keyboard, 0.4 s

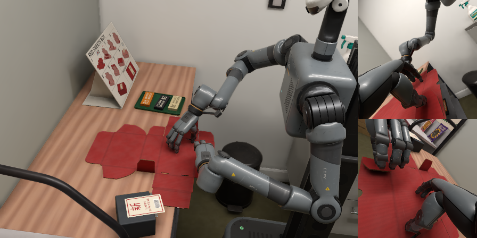R 76 914 1153, -1 100 0, -77 -1 -64, 77, tips 17 -1 123, 28 94 125, 6 93 124, -17 95 121. L 150 880 1033, -4 78 62, 5 63 -78, 49, tips 17 -14 124, 27 -80 124, 6 -80 125, -16 -81 121. Base. Camera 931, 3 56 82, 100 -6 0

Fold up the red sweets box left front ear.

L> f12 w7 x1
